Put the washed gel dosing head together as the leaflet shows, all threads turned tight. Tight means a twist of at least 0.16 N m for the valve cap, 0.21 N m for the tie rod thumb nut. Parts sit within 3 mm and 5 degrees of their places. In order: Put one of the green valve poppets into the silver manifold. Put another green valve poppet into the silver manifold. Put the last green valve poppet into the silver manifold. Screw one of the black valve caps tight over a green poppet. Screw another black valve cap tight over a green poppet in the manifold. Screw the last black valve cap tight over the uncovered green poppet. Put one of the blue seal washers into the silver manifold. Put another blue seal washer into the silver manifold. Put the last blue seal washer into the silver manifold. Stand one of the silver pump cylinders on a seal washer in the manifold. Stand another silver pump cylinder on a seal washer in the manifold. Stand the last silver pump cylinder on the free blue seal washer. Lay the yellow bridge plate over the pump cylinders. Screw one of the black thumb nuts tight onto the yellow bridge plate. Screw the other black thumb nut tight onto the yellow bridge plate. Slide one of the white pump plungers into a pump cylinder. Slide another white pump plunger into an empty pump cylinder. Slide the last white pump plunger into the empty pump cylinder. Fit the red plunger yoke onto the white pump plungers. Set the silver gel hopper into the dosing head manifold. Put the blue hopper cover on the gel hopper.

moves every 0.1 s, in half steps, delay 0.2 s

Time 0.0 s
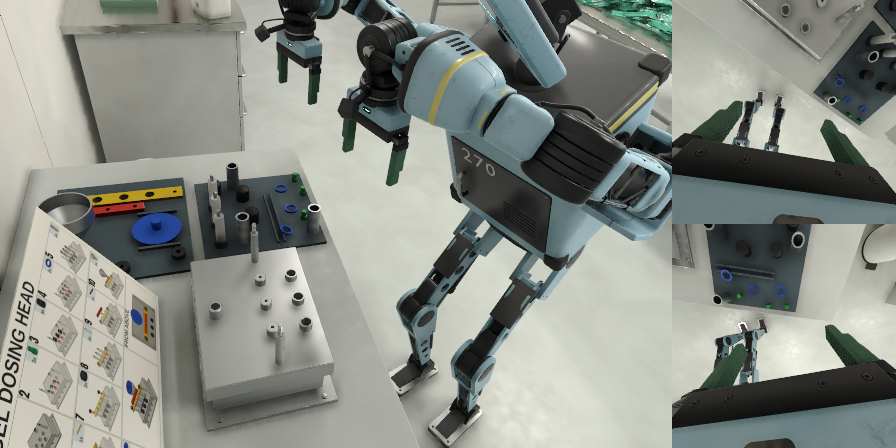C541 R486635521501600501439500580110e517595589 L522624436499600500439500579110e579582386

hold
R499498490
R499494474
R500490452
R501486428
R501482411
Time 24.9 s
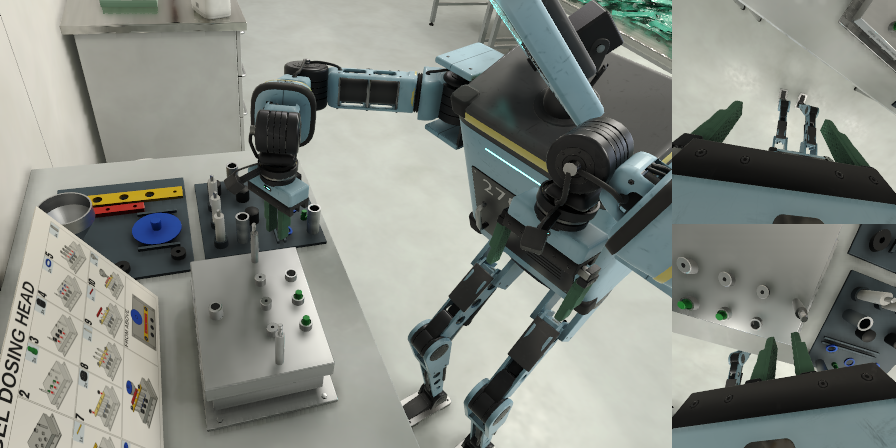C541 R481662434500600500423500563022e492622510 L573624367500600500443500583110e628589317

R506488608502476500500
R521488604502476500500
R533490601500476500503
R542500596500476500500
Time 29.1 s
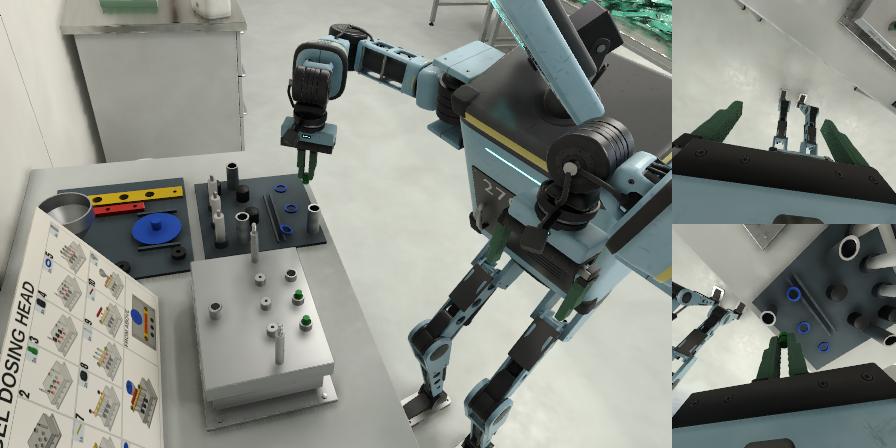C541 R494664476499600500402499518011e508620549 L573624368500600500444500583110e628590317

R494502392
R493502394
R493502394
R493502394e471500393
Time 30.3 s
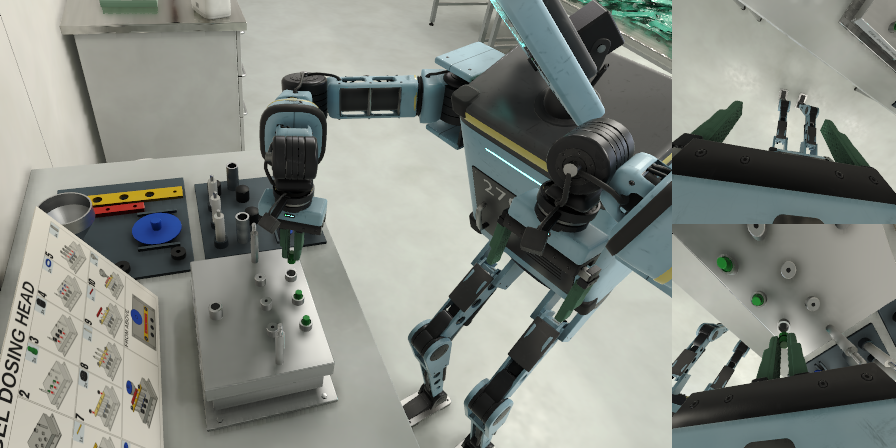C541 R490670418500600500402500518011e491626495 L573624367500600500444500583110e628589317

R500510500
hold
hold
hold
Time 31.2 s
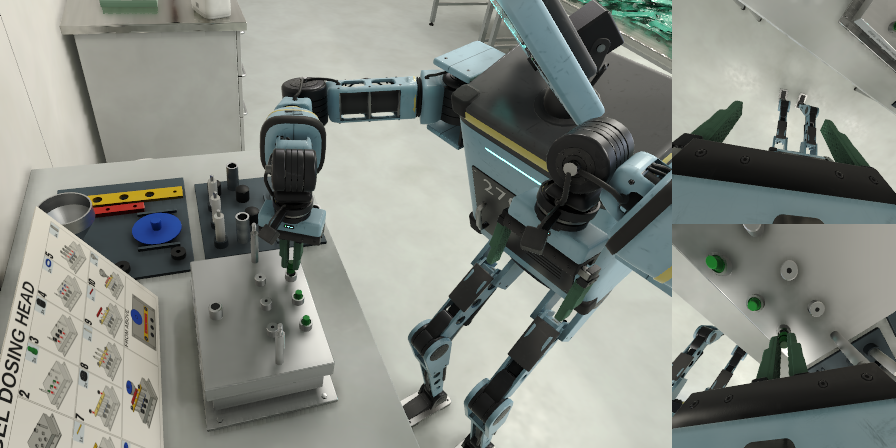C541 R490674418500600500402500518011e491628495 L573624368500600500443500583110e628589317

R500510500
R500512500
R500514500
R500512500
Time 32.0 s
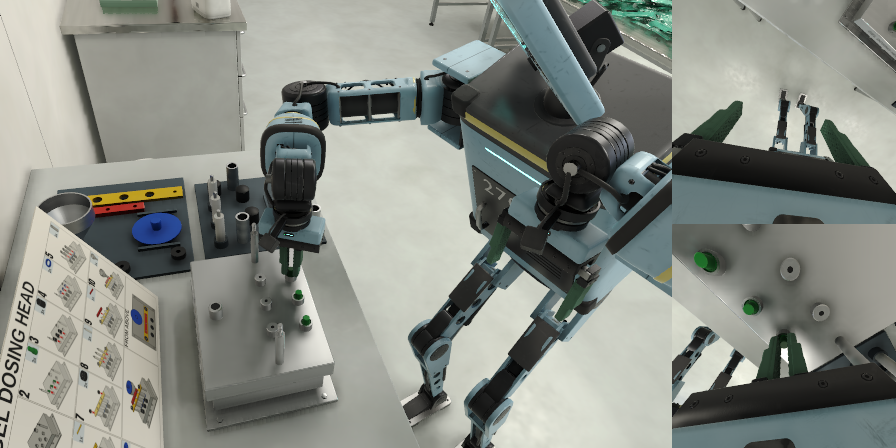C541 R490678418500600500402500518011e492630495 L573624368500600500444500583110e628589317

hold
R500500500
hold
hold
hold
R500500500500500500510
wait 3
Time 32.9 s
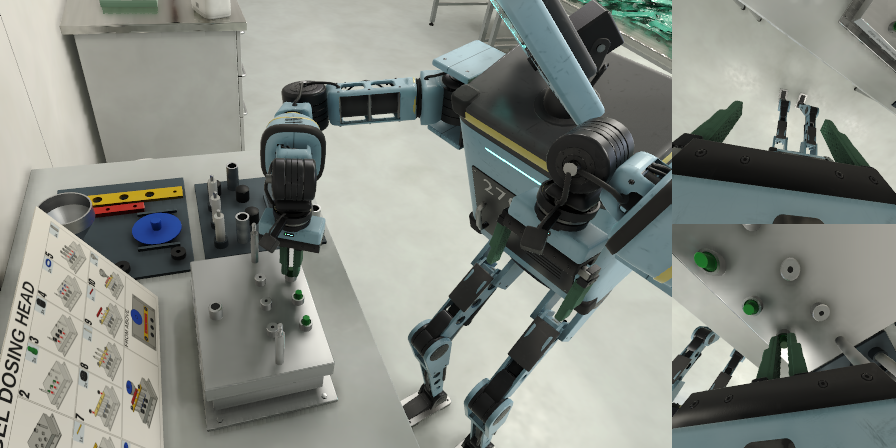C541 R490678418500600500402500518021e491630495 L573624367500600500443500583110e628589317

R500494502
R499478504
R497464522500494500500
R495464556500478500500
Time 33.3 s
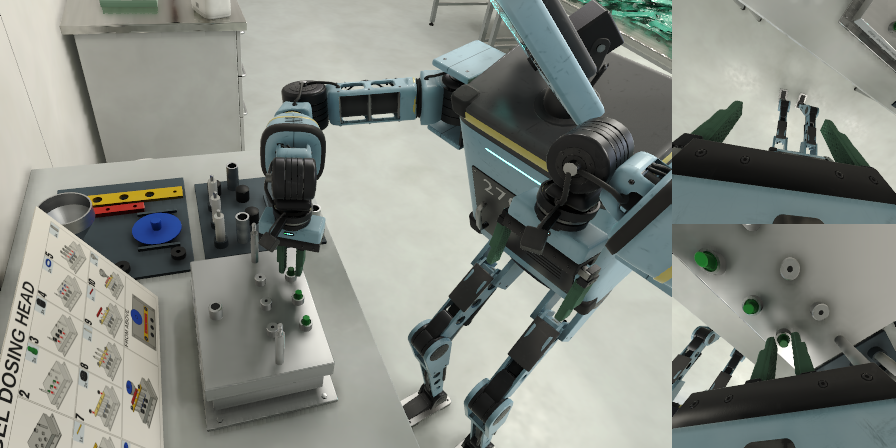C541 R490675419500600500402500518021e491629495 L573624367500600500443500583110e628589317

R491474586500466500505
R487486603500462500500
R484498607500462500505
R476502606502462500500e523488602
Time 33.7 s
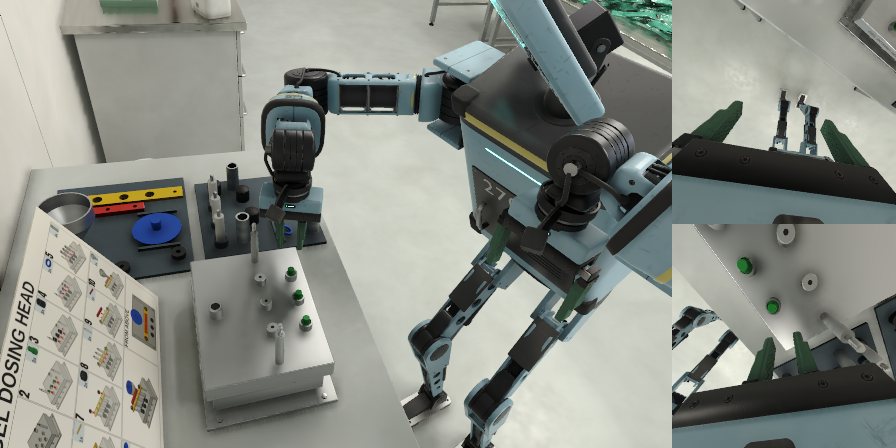C541 R488670434500600499400500497026e492627511 L573624368500600500444500583110e628589317

R469504603502462500505
R458504595500460500500
R450506592500460500505
R440506589500462502500
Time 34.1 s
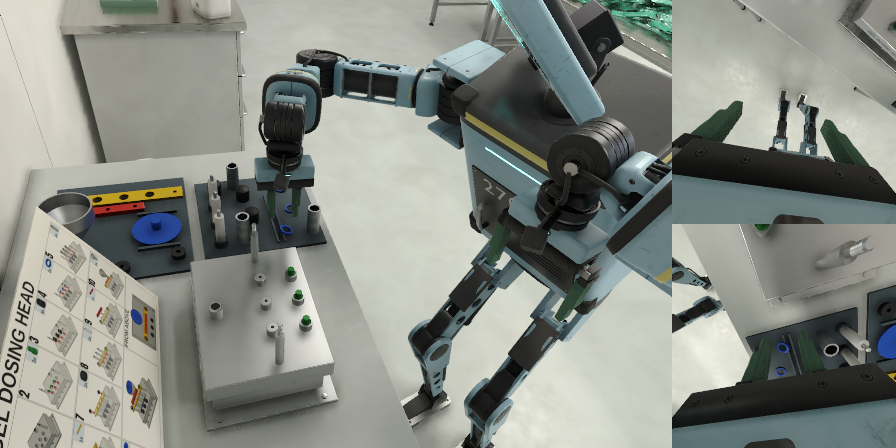C541 R482671456500600500405500469037e498625532 L573624368500600500443500583110e628589317

R437514583500462502505
R440532575502460502500
R450552562502464502500
R467564540500474500500
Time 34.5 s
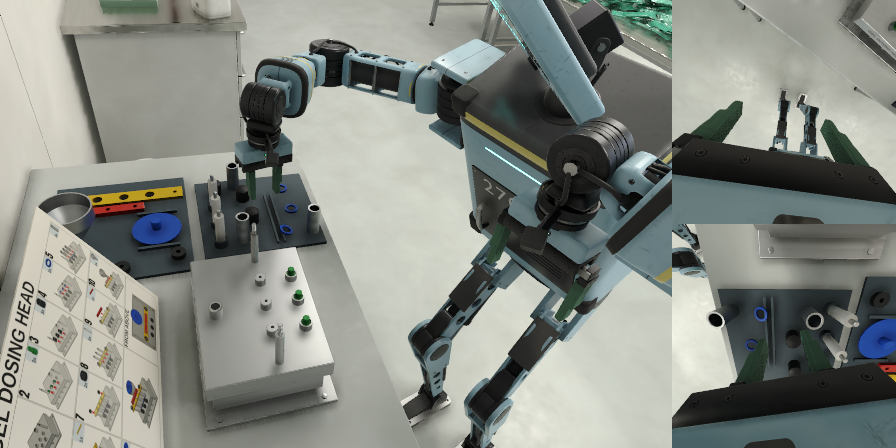C541 R468676476500600500420500440047e504624543 L573624368500600500444500583110e628589317

R481560520500486500500
R493544507
R498528500
R500516498e498496498
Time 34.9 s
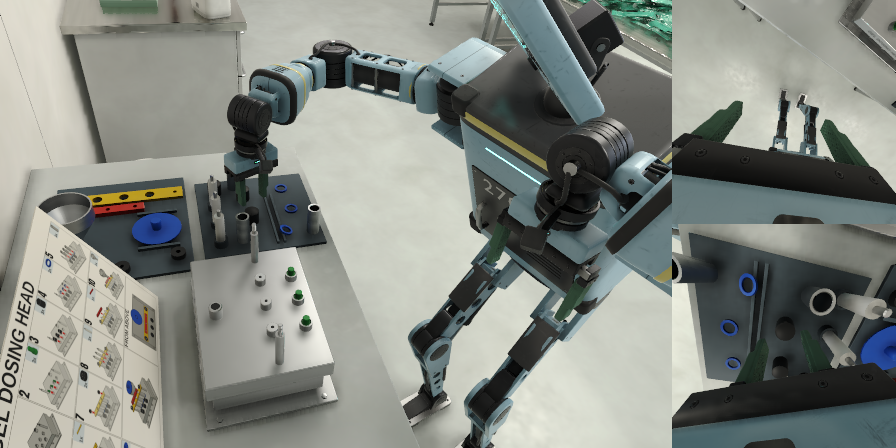C541 R464687480500600500426500433047e506627545 L573624368500600500443500583110e628589317

R500508500
hold
hold
hold
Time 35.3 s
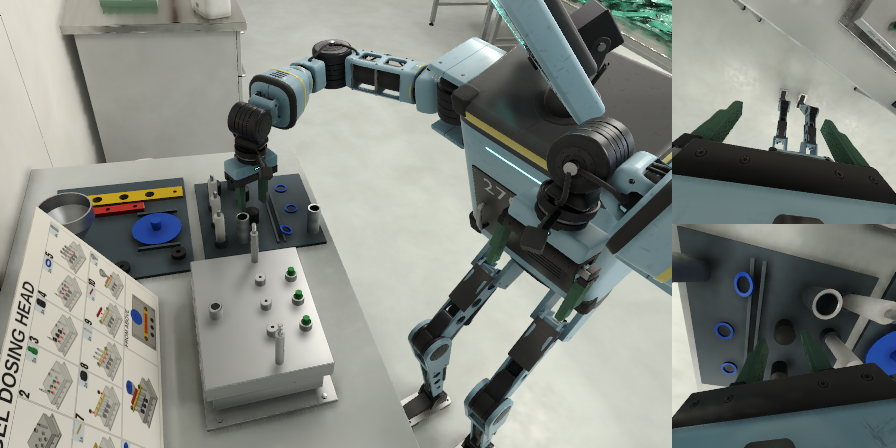C541 R464689480500600500426500433047e506626545 L573624368500600500444500583110e628589317

R498504500500486500500
R496512501500474500500
R496526501500480500500
R498536502
R500532500
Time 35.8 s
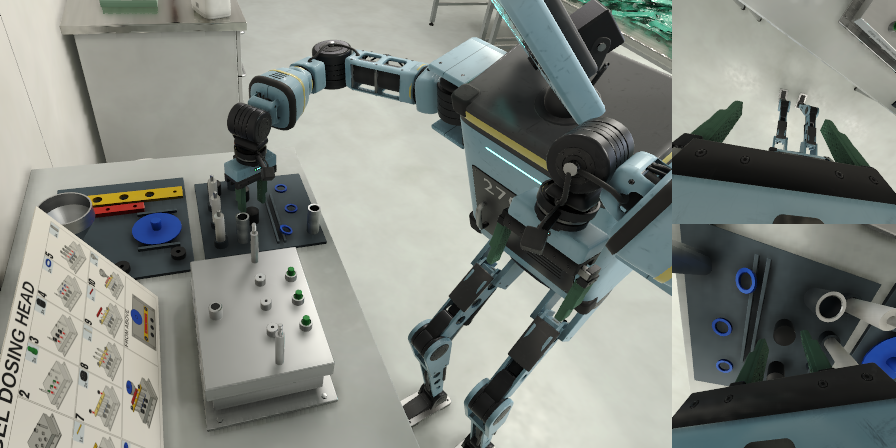C541 R464690480500600500434500425047e506627545 L573624368500600500444500583110e628589317

R500520500
R500510500
hold
hold
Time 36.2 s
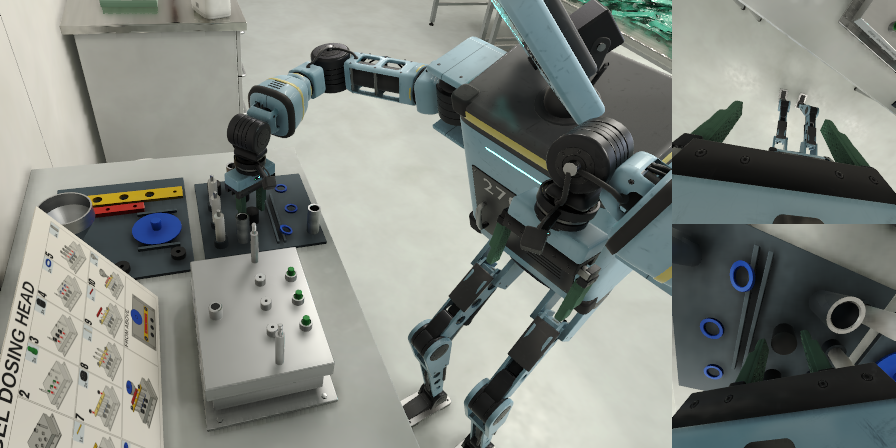C541 R464696480500600500435500424047e506628544 L573624367500600500444500583110e628589317

R500500500500500502477
hold
hold
hold
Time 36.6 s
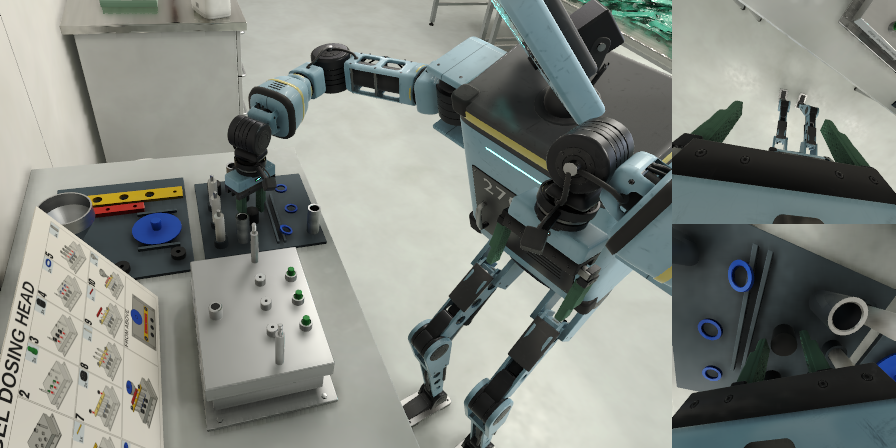C541 R464697480500600500435499424033e506628544 L573624367500600500443500583110e628589317

R500500500
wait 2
R500480500
R502458498
R503430492
R508410487500496498500
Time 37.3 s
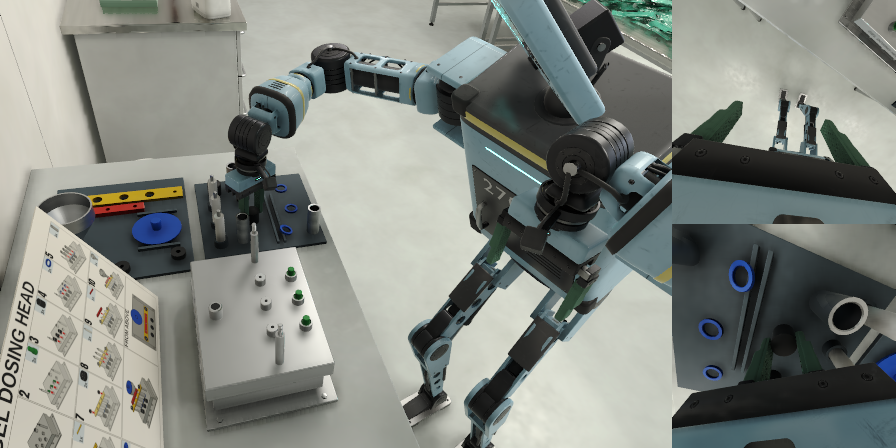C541 R464692480499600500435499424033e506627545 L573624368500600500443500583110e628589317

R511398475500484498500
R515404462500472500500
R521412444500466500500e476478465
R527426431500466500500
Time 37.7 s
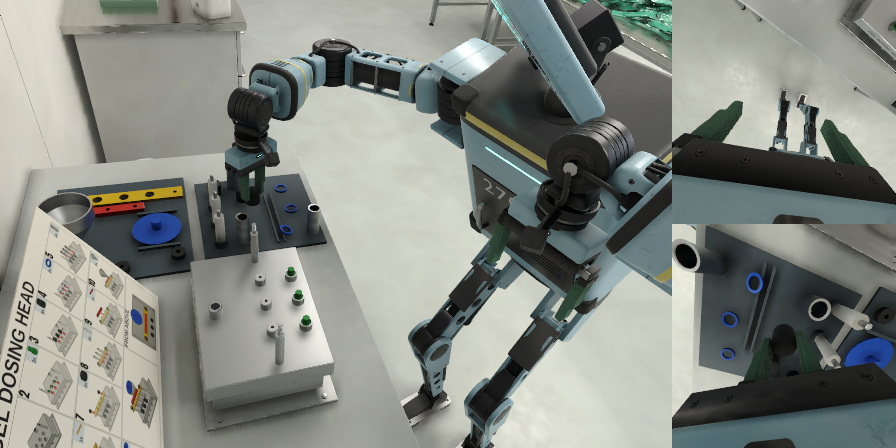C541 R465674476500600500441500419033e504624542 L573624368500600500443500583110e628589317

R533442419502466500500
R536458410500466500500
R539474404500466498500
R539484400500466498500
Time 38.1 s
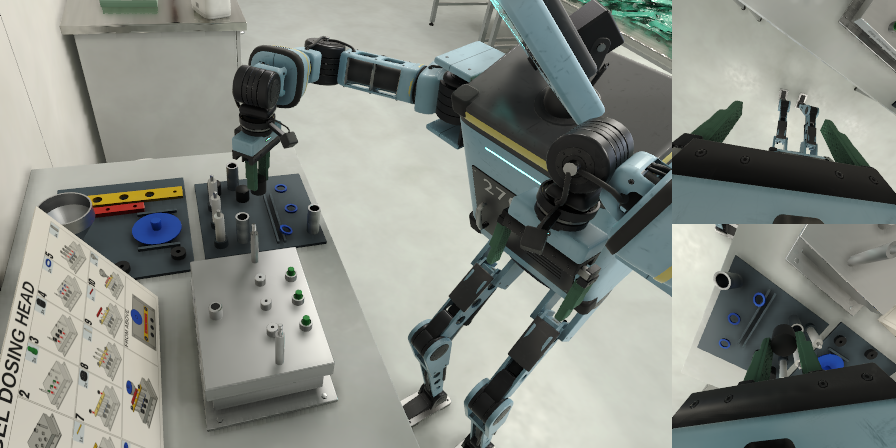C541 R472659458499600500466500406033e497621530 L573624368500600500443500583110e628589317

R539494398500466500500e475494410
R539500398500466502500e481494411
R539504400498466500500e487498412
R539504400498466500500
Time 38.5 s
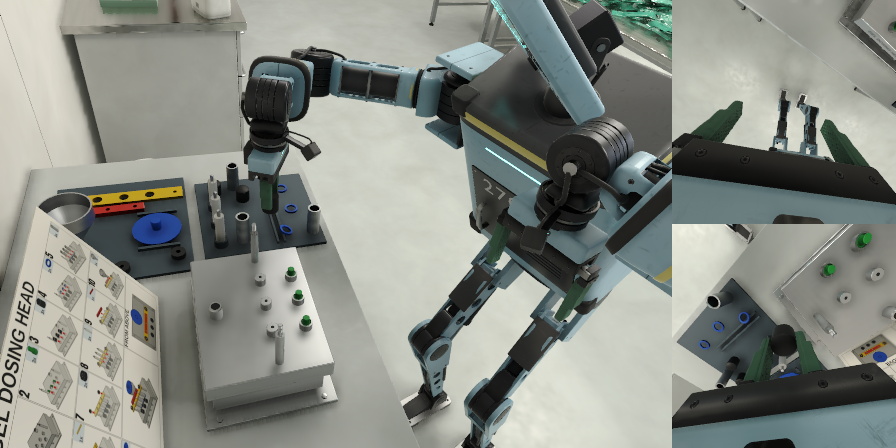C541 R481657436500600501492501400033e492620511 L573624367500600500444500583110e628590317

R539506398500466500500
R539508398500466500500
R539510398498466500500
R539516400498466500500
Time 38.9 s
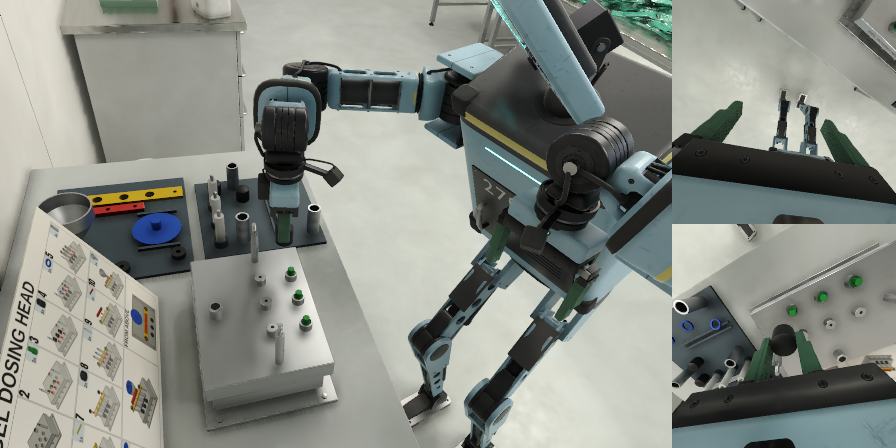C541 R488658417500600501514501401033e491620490 L573624368500600500443500583110e628589317

R539524404498466500500e520498410
R534534412498468502500
R524542437500478502500
R515548464500490500500
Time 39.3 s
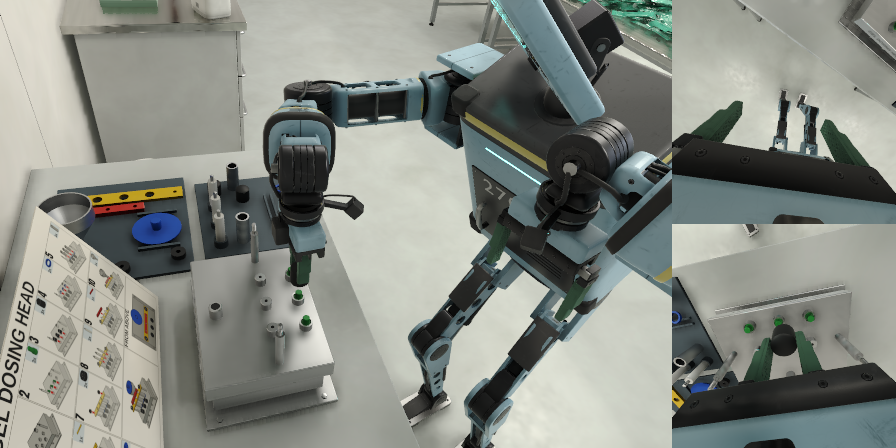C541 R496662396500600500539500408033e495621470 L573624367500600500444500583110e628590317

R504540484
R501526496
R500514500
R500510502
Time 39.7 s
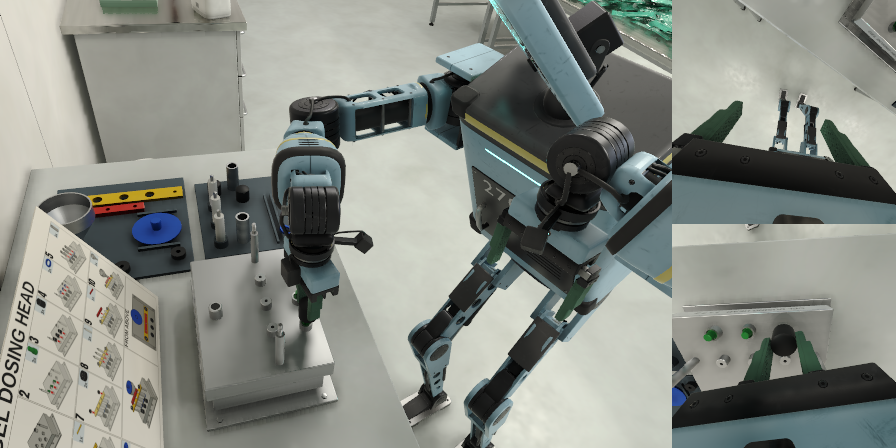C541 R499671389500600500545500411033e497625466 L573624368500600500444500583110e628590317

hold
hold
hold
hold
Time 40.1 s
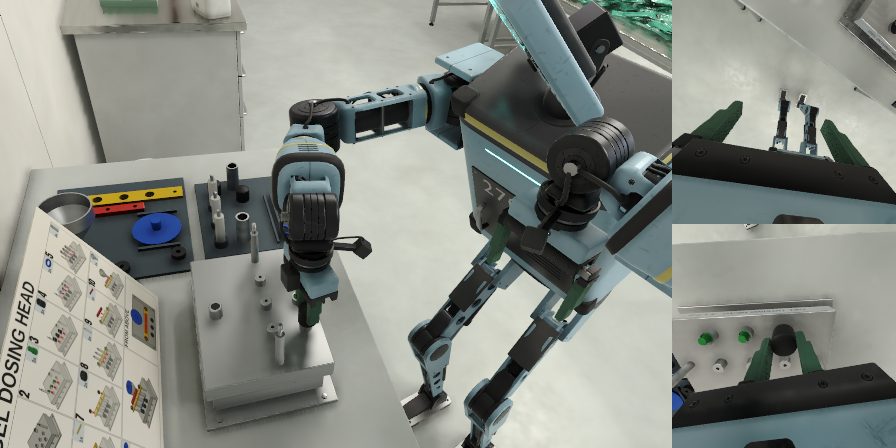C541 R499672389500600500545500411033e497626466 L573624368500600500443500583110e628590317

R498502502
R498506502
R498510502
R500510500
R500510500
R500512500
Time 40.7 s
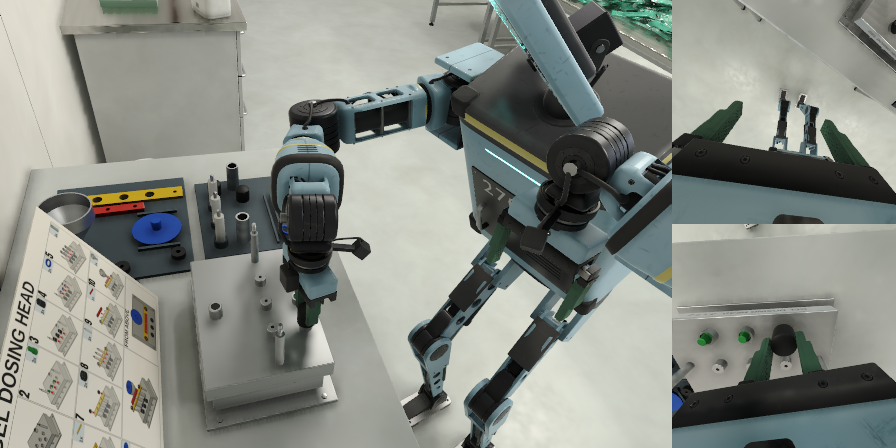C541 R499674389500600500545500411033e497626466 L573624368500600500443500583110e628590317

R500510500
R500508502
hold
hold
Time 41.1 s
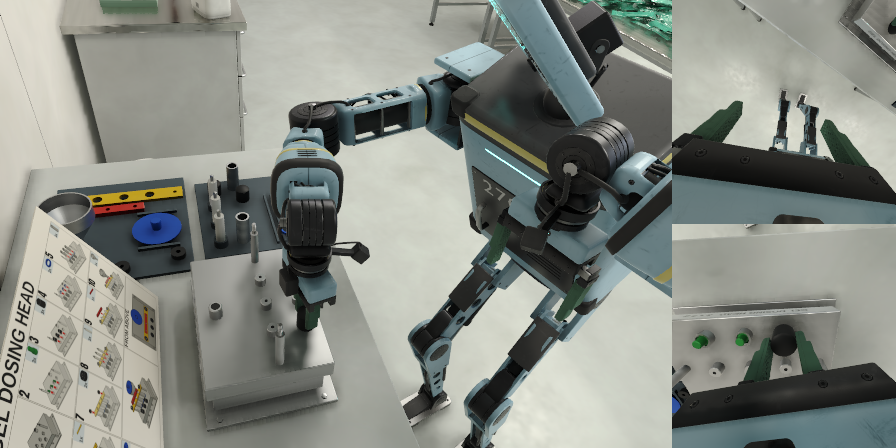C541 R499676389500600500545500411033e497627466 L573624367500600500443500582110e628590317

hold
R500504502500544500500
R500504502500590500500
R500506502500608500500e502508502
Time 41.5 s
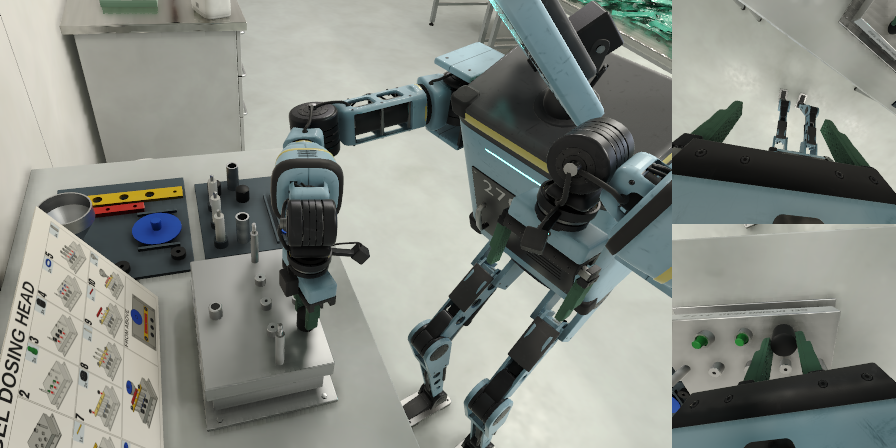C541 R499676389500600500525500403033e497628466 L573624367500600500444500583110e628590317

R500506502502610498500
R500506502502610498500
R500506502502610498500e500508500
R500506502502610498500
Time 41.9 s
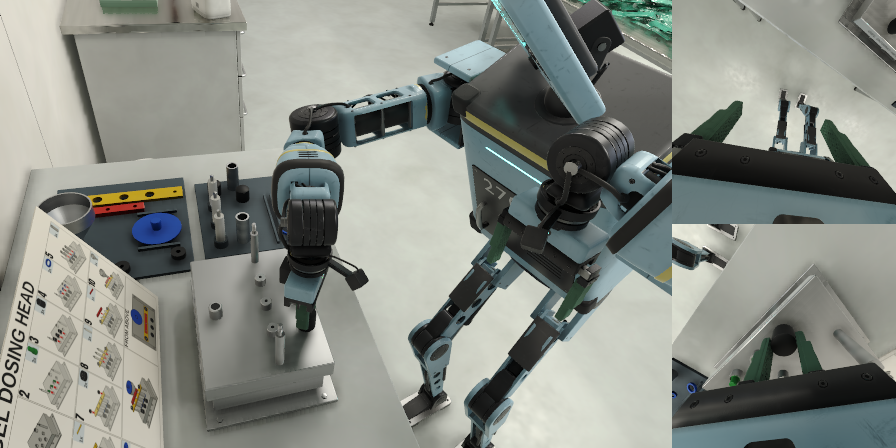C541 R499676389499600500457499410033e498629466 L573624368500600500444500583110e628589317

R500506502502610498500
R500506500501612496500
R500506500501612496500
R500506500501612496500e502508498
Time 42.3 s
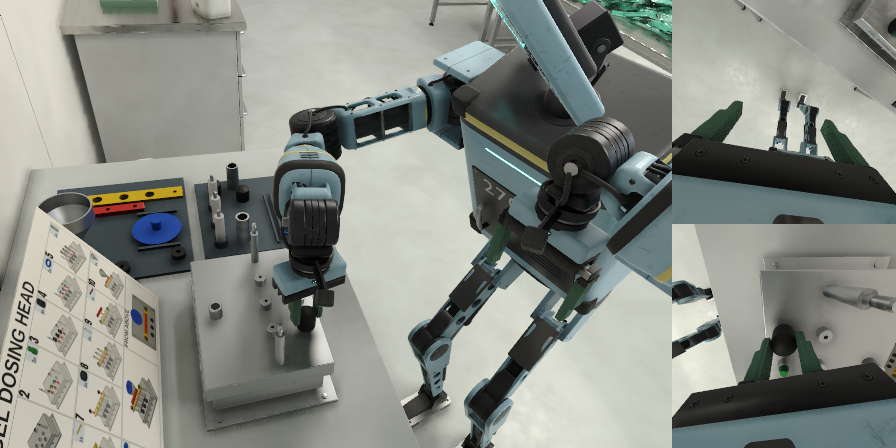C541 R499676389499600500405499469033e498631466 L573624368500600500443500583110e628590317

R498506500501610496500
R498506500501610496500
R498506500501612496500
R498506502501612496500
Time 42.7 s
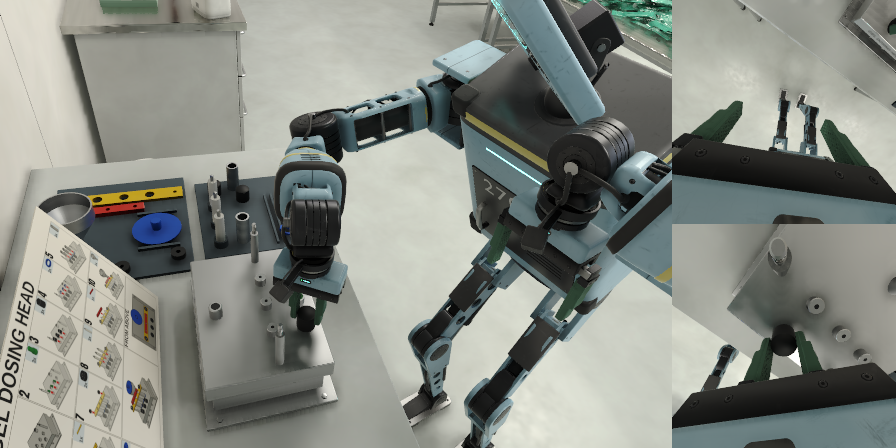C541 R499676389498600500417498556033e498633466 L573624368500600500444500583110e628589317

R498506502499612496500e502512502
R498506502499612496500
R496506501499610496500
R496506501499610496500
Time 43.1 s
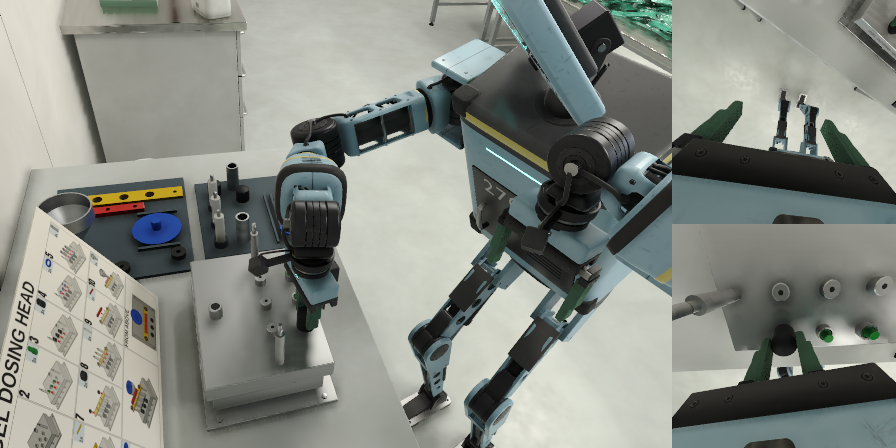C541 R499676389499600501484499599033e499635465 L573624367500600500443500582110e628589317

R496506501498612498500
R496506503500612500500e504516502
R496506503500610500500
R496506503500610498500
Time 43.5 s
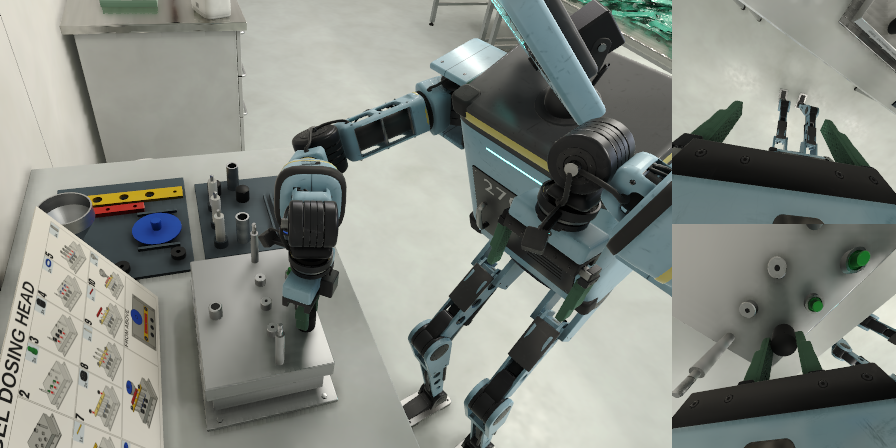C541 R499676389500600500552500586033e501639464 L573624367500600500443500583110e628589317

R496506503500596498511
R498506504500520500500e498502504
R500504502500438500500e487470510
R500498500500396500500
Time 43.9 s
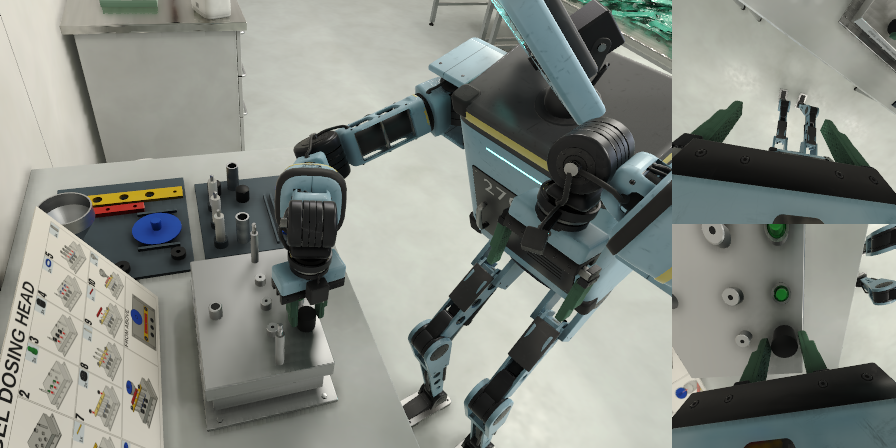C541 R499677389500600500584500554044e501642464 L573624368500600500444500583110e628590317

R500496500498388500500e491474505
R500500500498388500500
R500500500498388502500
R500500500500386502500
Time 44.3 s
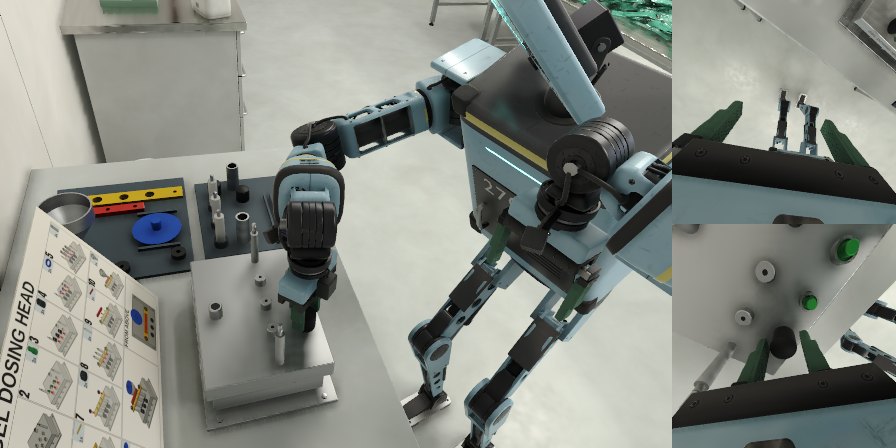C541 R499676389500600500518500598044e499636466 L573624368500600500444500583110e628589317

R500500500500386502500e496484501
R500500498500388500500
R500500498500388500500
R500500500498388500500
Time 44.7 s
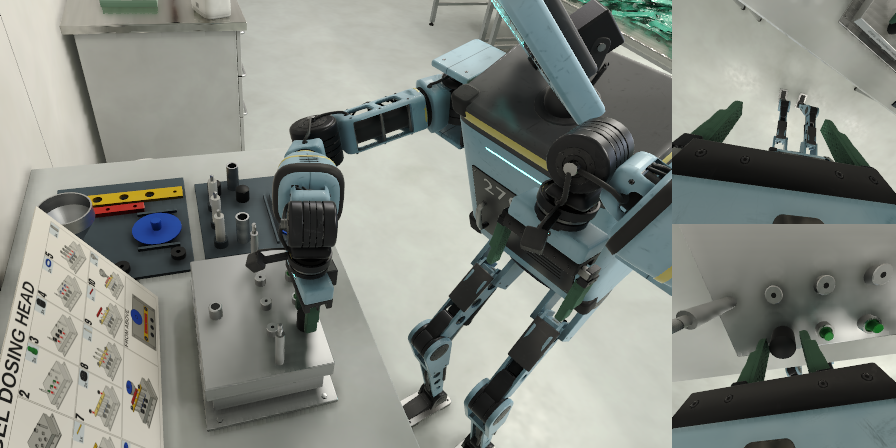C541 R499677389500600500439500579044e498633466 L573624368500600500444500583110e628589317

R500500500498388502500e496486503
R500500500500388502500
R500498500500386502500
R500500500500388500500
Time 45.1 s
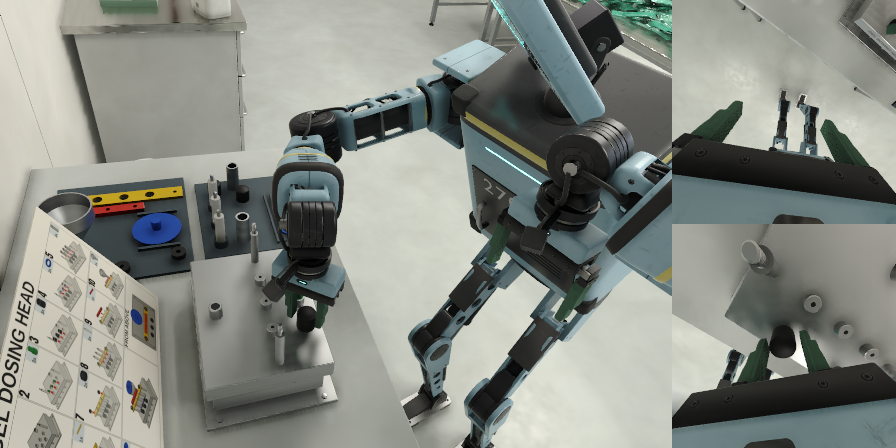C541 R499677389500600500400500508044e498631466 L573624368500600500443500583110e628589317

R500500500500388500500e498490502
R500500500498388502500
R500500500498388502500
R500500500500388502500e498488500
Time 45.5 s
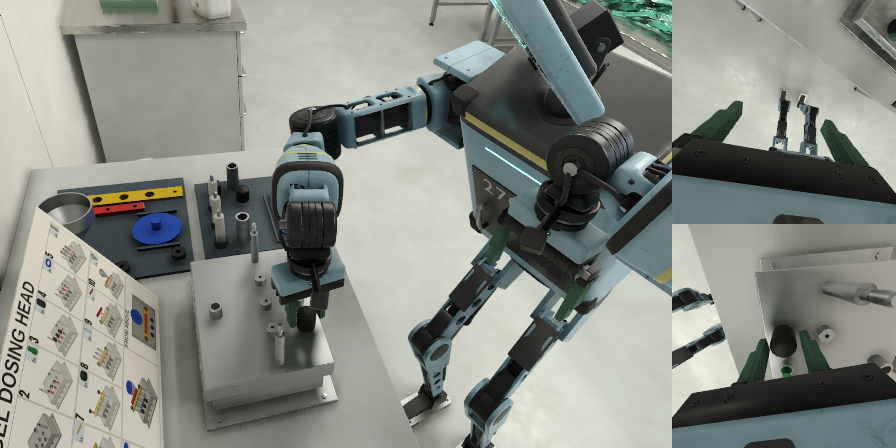C541 R499677389500600500421500439044e497629467 L573624367500600500443500583110e628589317

R500500500500386502500
R500500500500386500500
R500498500500388500500
R500500500498386502500e498490502
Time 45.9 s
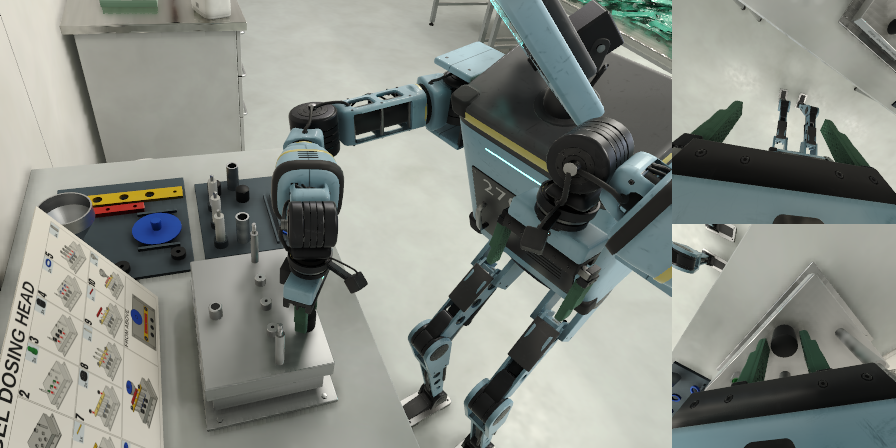C541 R499677389500600500503500400044e497627467 L573624367500600500443500583110e628589317

R500500500498388502500
R500500500500388500500
R500500498500404500480
R500500500500480500500
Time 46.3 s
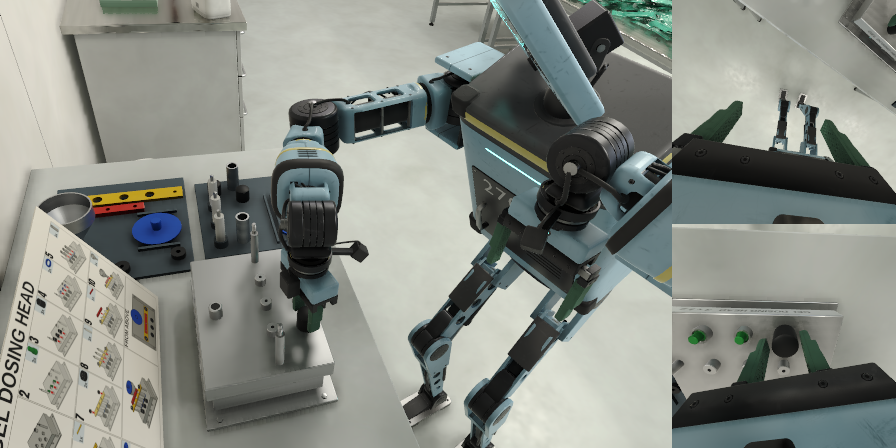C541 R499677389500600500569500427044e497626467 L573624368500600500444500583110e628589317

R500500500500564500500e500498502
R500500502500606500500
R500500502500614500500
R500500502500614498500
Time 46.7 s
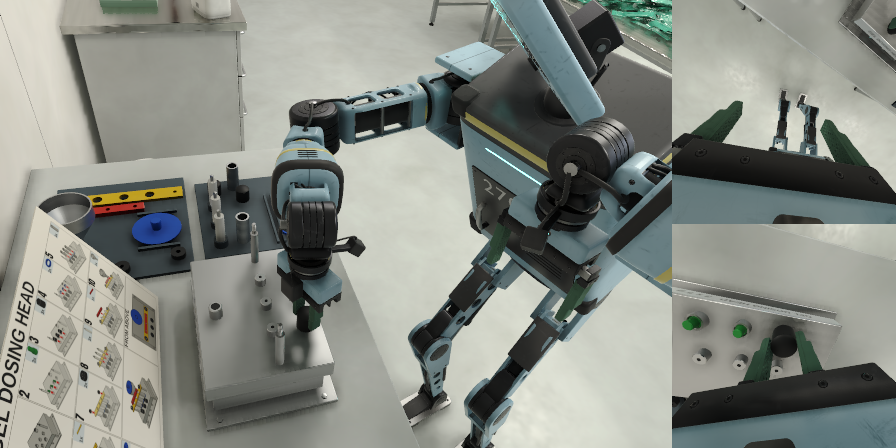C541 R499677389500600500540500408033e497626467 L573624367500600500444500583110e628589317

R500500502500612498500e500504500
R500500502502612498500
R500500502502612498500
R500500502501614496500
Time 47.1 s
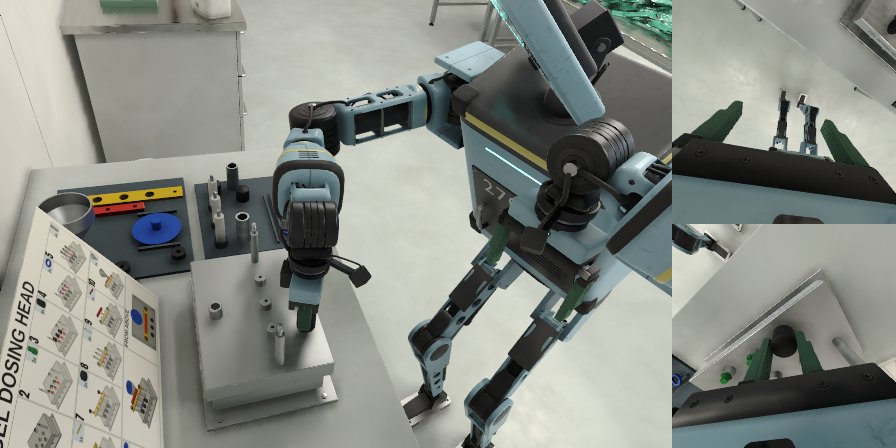C541 R499677389499600500459499409033e497628467 L573624367500600500443500583110e628589317

R500500502501614496500e500504500
R500500502502612496500
R500500502502614496500
R500500502502614496500
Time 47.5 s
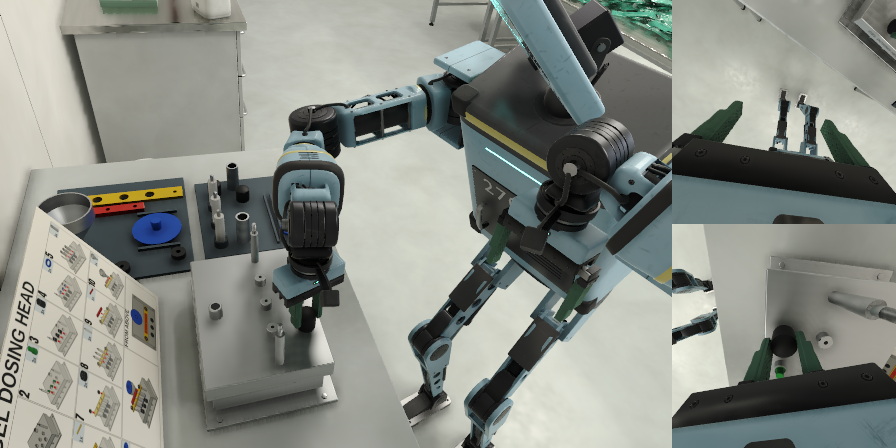C541 R499677389499600499409499460033e497629467 L573624367500600500443500583110e628589317

R498500502501612496500
R498500502501612496500e500506498
R498500502501614496500
R498500502501614496500
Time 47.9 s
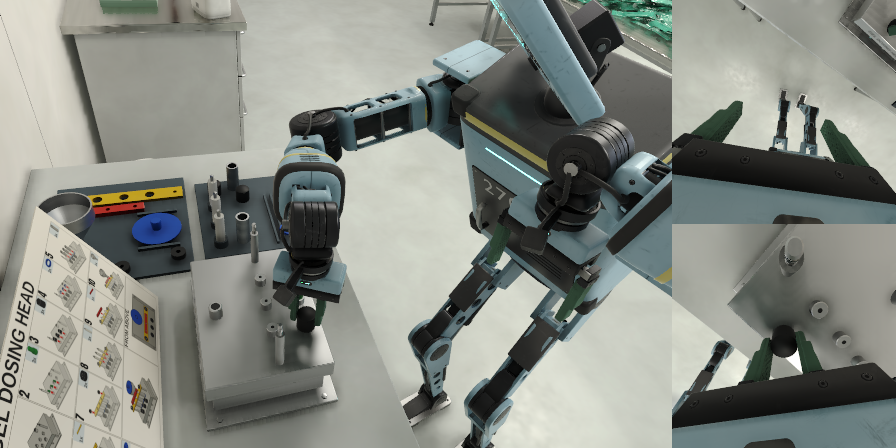C541 R499677389499600500409499541033e498631466 L573624367500600500443500583110e628589317

R498500502501614496500
R498500502500614498500e502508500
R498500502500614498500
R498500502500614498500
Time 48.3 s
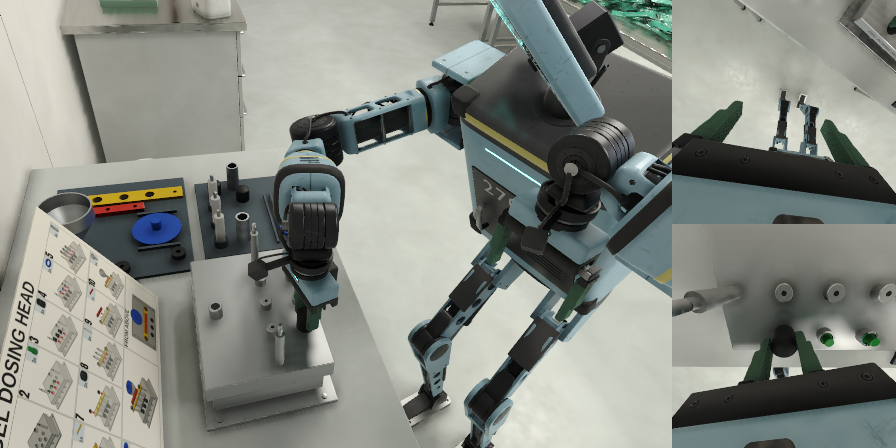C541 R499677389499600500469499595033e499634466 L573624367500600500443500582110e628590317

R498500502500614498500
R498500502500614498500e504514501
R498500504500612498500
R498502504500614498500
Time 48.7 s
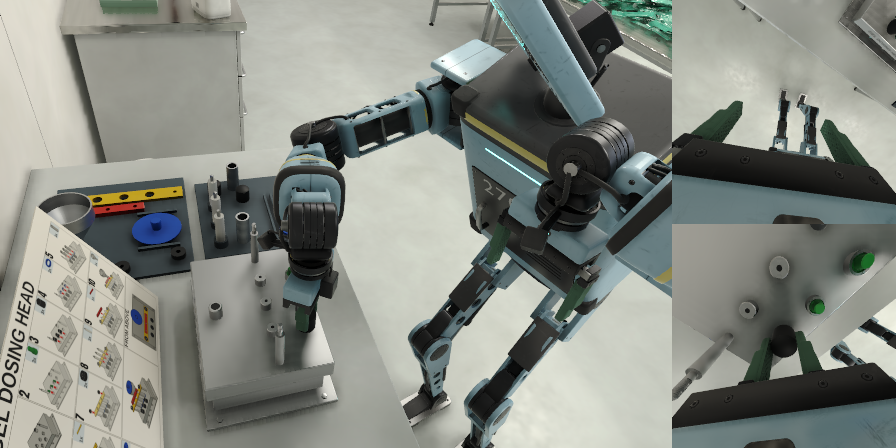C541 R499677389500600500550500587033e500637465 L573624367500600500444500583110e628589317

R498502504502606498500e504510499
R498500504502566498500
R498500504502524498500
hold
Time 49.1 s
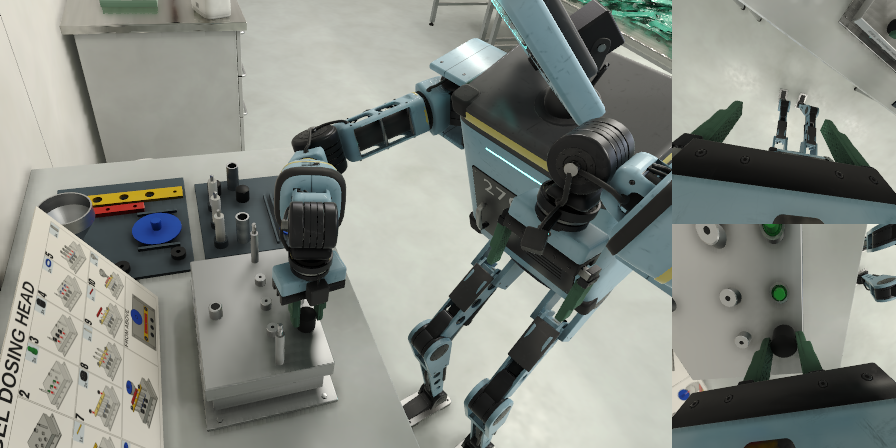C541 R499677389499600499594501533033e500639465 L573624367500600500444500583110e628589317

hold
R500500500500500500500
hold
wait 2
R498500502500452498511
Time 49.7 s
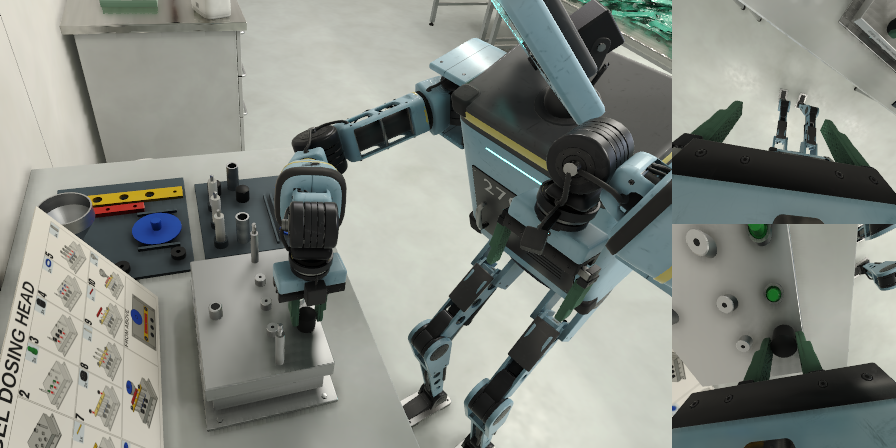C541 R499677389499600499595501532033e500639465 L573624368500600500444500583110e628589317

R498500504500406500500
R500500502500388502500
R500500500500388502500e494482503
R500500500500388500500
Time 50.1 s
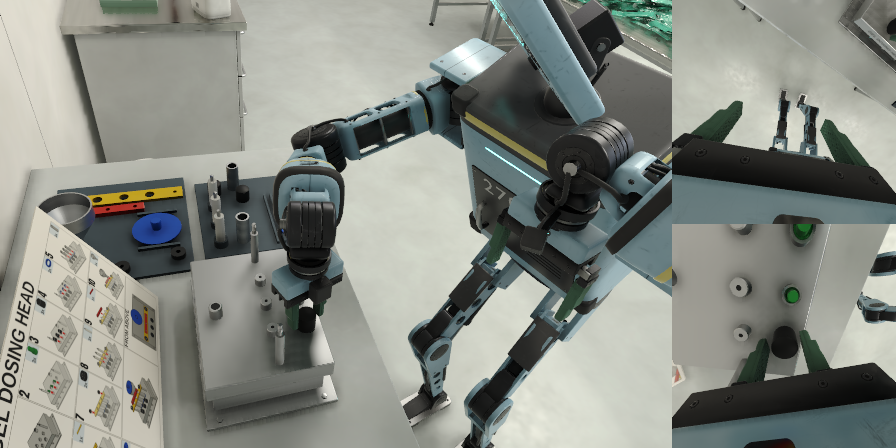C541 R499677389500600500565501576044e500638465 L573624368500600500444500583110e628589317

R500500500500388500500
R500500500500386500500e496484503
R500500500498386502500
R500498500498388502500
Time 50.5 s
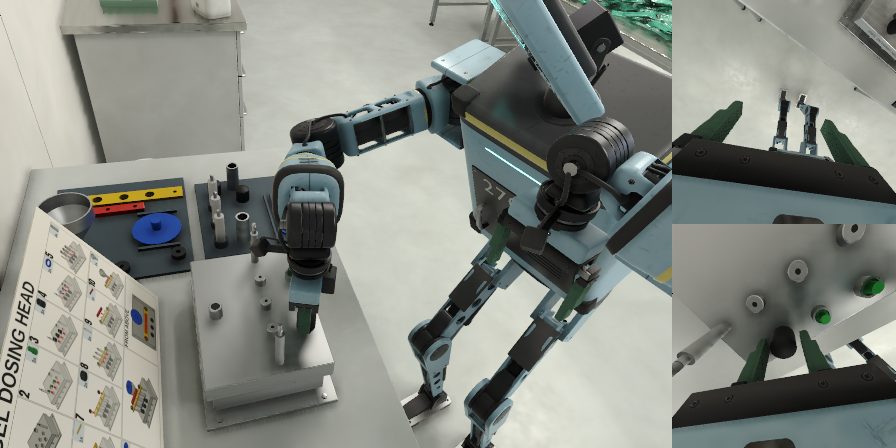C541 R499677389500600500487500599044e499634466 L573624367500600500443500583110e628589317

R502500500500388500500
R500500500500388500500e498486500
R500500498500386502500
R500498500498388502500
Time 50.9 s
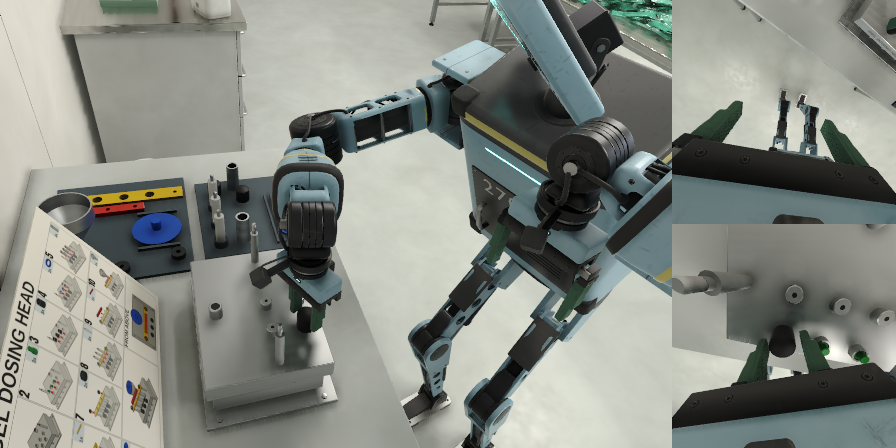C541 R499677389500600500412500548044e498632466 L573624367500600500444500583110e628589317

R500502500500388500500
R500500500500388502500e498486502
R500500498498388502500
R500498500498388500500
